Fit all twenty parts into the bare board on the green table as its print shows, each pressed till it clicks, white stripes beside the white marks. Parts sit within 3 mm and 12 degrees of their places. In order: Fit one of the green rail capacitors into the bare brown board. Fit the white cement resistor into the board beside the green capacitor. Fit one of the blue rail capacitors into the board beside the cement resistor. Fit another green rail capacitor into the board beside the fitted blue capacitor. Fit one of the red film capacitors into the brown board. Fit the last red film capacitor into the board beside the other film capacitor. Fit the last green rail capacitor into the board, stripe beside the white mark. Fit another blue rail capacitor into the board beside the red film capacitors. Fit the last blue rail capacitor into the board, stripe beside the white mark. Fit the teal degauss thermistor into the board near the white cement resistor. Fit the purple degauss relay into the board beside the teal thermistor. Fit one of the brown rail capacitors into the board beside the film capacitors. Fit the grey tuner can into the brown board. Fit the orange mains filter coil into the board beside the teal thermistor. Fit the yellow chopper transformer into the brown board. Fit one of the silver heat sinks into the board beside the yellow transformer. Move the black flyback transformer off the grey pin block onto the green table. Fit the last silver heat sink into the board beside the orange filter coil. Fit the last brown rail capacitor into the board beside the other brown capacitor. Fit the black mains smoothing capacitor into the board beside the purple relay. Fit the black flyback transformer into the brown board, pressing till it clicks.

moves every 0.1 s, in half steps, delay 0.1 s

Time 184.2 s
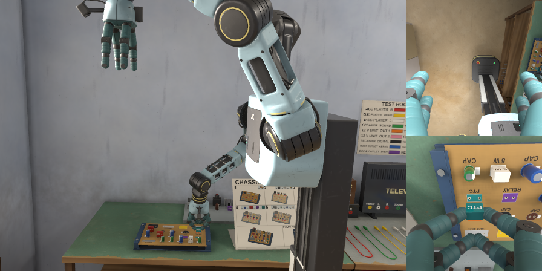C509 R499653592500595530400500499014t519485629i519516630m481505626r481496626e557564610 L454491443500600500495500600112t519566631i519434631m481434631r481566631e520468421

hold
R502508504500496500500
R502518508500494500500
R502526508
R501528506
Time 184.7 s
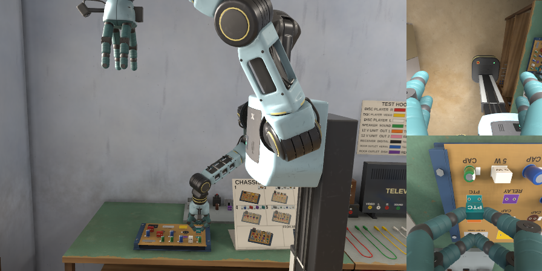C509 R499655593499595530400500497014t519485629i519516630m481505626r481496626e557564609 L454491443500600500495500600112t519566631i519434631m481434631r481566631e520468421

R502524501
R502518501
R503512499
R503510499
R503510499
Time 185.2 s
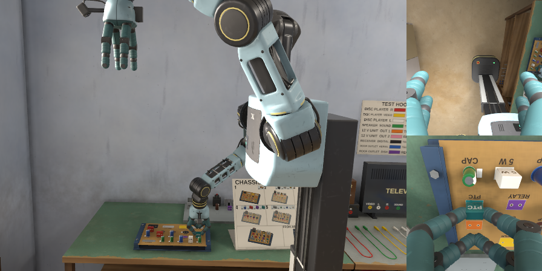C509 R499659593499595530400500496014t519485629i519516630m481505626r481496626e557566608 L454491443500600500495500600112t519566631i519434631m481434631r481566631e520468421

R503510499
R502512501
R502514501
R502518501
R503520502
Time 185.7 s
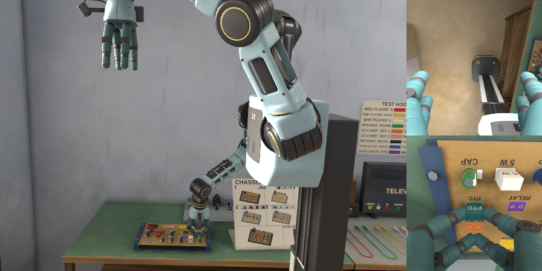C509 R499660593498596529400500496014t519485629i519516630m481505626r481496626e557567607 L454491443500600500495500600112t519566631i519434631m481434631r481566631e520468421

Rt499534478i500453460
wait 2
R502508501
R503500499t500526485i500460473m500472478r500528478
R503498499t500510496i500484494m500489494r500511494
R503498499t500499500i500501500m500501500r500499500
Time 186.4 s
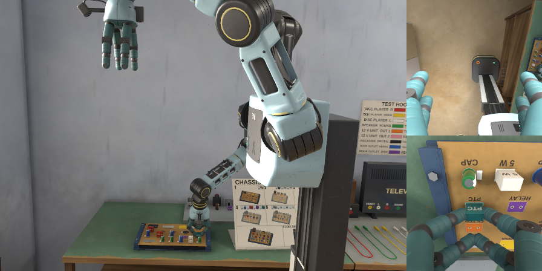C509 R499660593499596529400500496014t518485629i519516630m481505626r481496626e557567607 L454491443500600500495500600112t519566631i519434631m481434631r481566631e519468421

R503498499t500497500i500503500m500503500r500497500
R503494499t500497500i500504500m500504500r500496500
R503482499
R500464500
R499442502502500501500t500499501m500507502r500492502
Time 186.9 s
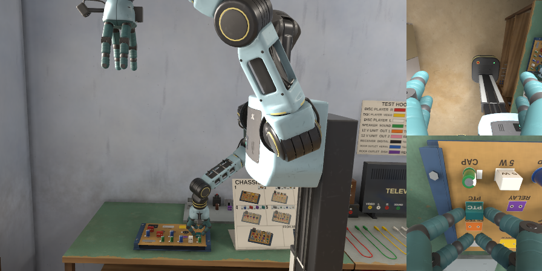C509 R499659593499596530400500496023t518481629i519520630m481509627r481491627e557566608 L454491443500600500495500600112t519566631i519434631m481434631r481566631e520468421

R495422509t500497501i500503500m500511503r500489503
R489402526504502500500t500496501m500511503r500488503
R478390543506500499500i500503501m500509503r500491503
R467388562507500500500
R456394579507500500500r500497501e491434525
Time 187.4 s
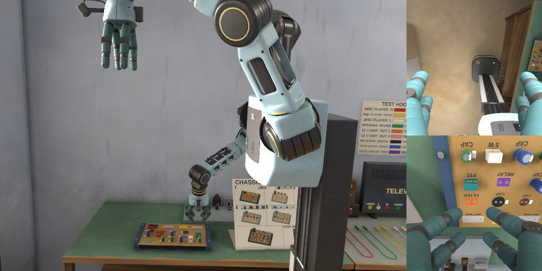C509 R497644597498595531400500497029t518477630i519523630m481520630r481479630e556555614 L454491443500600500495500600112t519566631i519434631m481434631r481566631e520468421

R451406594507500500500m500502500e515474507
R450416608507502500500e521500496
R456430621509502501500m500501500e521520489
R463442630509502501500e510518492
R474454637509500501500e505508496
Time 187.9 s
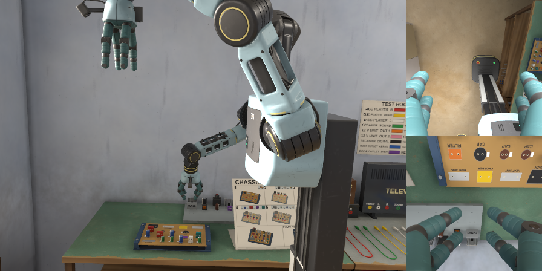C509 R487625615499594535400500497031t518477631i519524631m481524631r481477631e557549617 L454491443500600500495500600112t519566631i519434631m481434631r481566631e520468421

R487464640509500501500
R507478641509500501500
R529490640509502501500e517512492
R558508632510502499500e532526482
R580522618510502499500e546532474
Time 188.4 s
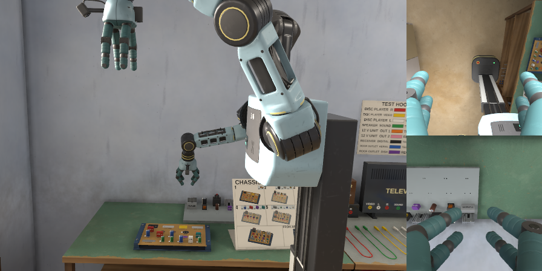C509 R484619643498592539400500497031t518477631i519524631m481524631r481477631e559550616 L453491443500600500495500600112t519566631i519434631m481434631r481566631e520468421

R601536600510500499500e559544461
R614546582509500501500e565544455
R624554565509500501500e568552443
R628562551510502499500e565542444
R631570539510502499500e559544438
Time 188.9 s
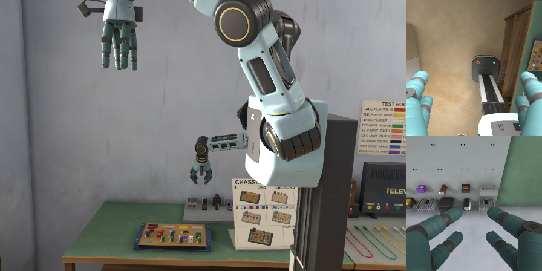C509 R502626664498590544400499497031t518477631i519524631m481524631r481476631e571558609 L454491443500600500495500600112t519566631i519434631m481434631r481566631e520468421

R629576528e552540438
R626584521507502500500e543536442
R618590514507500500500
R604592507508500498500
R585588503507500500500
